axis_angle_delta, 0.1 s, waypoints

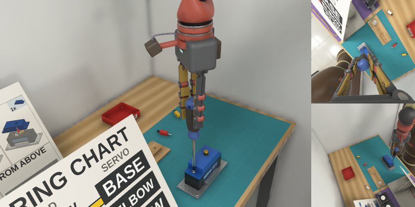R 492 77 222, -1 0 -100, 76 -65 -1, 32. Camera 238 565 613, 49 -68 -55, -83 -56 -5

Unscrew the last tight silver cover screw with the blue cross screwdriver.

position: 0.0 0.0 -0.4; gripper: 2.2
